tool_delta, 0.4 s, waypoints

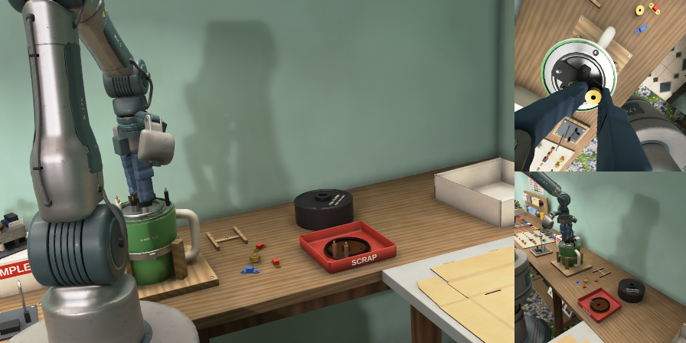R -283 464 1333, 1 100 -1, 60 -1 -80, 22. Camera 681, -3 31 95, 100 10 0

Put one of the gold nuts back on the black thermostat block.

R494498501500500566478
